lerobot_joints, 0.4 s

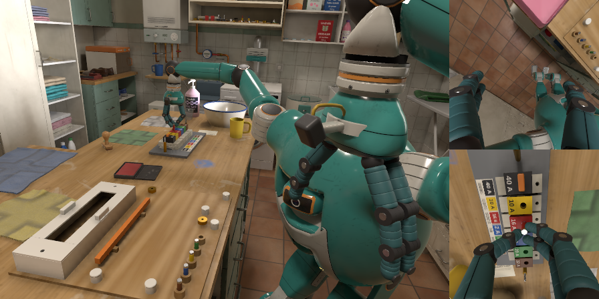R joints 106 133 -94 73 109 -89 1, 229 -738 103, 0 0 -100, 79 -61 0, 1, tips 0 -11 145, 12 10 147, -12 4 145. L joints 148 94 -78 109 -53 115 -34, 369 295 292, 0 0 -100, 0 -100 0, 126, tips 0 75 145, 12 -74 147, -12 -74 147. Torso joints 390. Base. Camera 626 487 485, -44 -82 -36, -89 46 5
{"right_j1.pos": 106.2, "right_j2.pos": 133.4, "right_j3.pos": -93.8, "right_j4.pos": 73.3, "right_j5.pos": 109.2, "right_j6.pos": -89.4, "right_j7.pos": 0.5, "right_grip.pos": 1, "right_thumb_x.pos": 0.0, "right_thumb_y.pos": -10.8, "right_thumb_z.pos": 145.3, "right_index_x.pos": 11.5, "right_index_y.pos": 9.6, "right_index_z.pos": 147.0, "right_middle_x.pos": -11.5, "right_middle_y.pos": 4.5, "right_middle_z.pos": 145.1, "left_j1.pos": 148.1, "left_j2.pos": 93.9, "left_j3.pos": -78.4, "left_j4.pos": 109.3, "left_j5.pos": -52.8, "left_j6.pos": 115.2, "left_j7.pos": -34.2, "left_grip.pos": 100, "left_thumb_x.pos": 0.0, "left_thumb_y.pos": 75.1, "left_thumb_z.pos": 145.5, "left_index_x.pos": 11.5, "left_index_y.pos": -74.1, "left_index_z.pos": 146.5, "left_middle_x.pos": -11.5, "left_middle_y.pos": -74.1, "left_middle_z.pos": 146.5, "t1.pos": 390.3, "forward.pos": 0.0, "left.pos": 0.0, "turn_left.pos": 0.0}

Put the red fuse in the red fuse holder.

{"right_j1.pos": 106.3, "right_j2.pos": 133.4, "right_j3.pos": -95.9, "right_j4.pos": 74.1, "right_j5.pos": 109.8, "right_j6.pos": -87.4, "right_j7.pos": 0.6, "right_grip.pos": 0, "right_thumb_x.pos": 0.0, "right_thumb_y.pos": -7.5, "right_thumb_z.pos": 144.1, "right_index_x.pos": 11.5, "right_index_y.pos": 4.7, "right_index_z.pos": 145.0, "right_middle_x.pos": -11.5, "right_middle_y.pos": 3.8, "right_middle_z.pos": 145.0, "left_j1.pos": 148.1, "left_j2.pos": 93.9, "left_j3.pos": -78.4, "left_j4.pos": 109.3, "left_j5.pos": -52.8, "left_j6.pos": 115.2, "left_j7.pos": -34.2, "left_grip.pos": 100, "left_thumb_x.pos": 0.0, "left_thumb_y.pos": 75.1, "left_thumb_z.pos": 145.5, "left_index_x.pos": 11.5, "left_index_y.pos": -74.1, "left_index_z.pos": 146.5, "left_middle_x.pos": -11.5, "left_middle_y.pos": -74.1, "left_middle_z.pos": 146.5, "t1.pos": 390.3, "forward.pos": -0.1, "left.pos": 0.0, "turn_left.pos": 0.0}
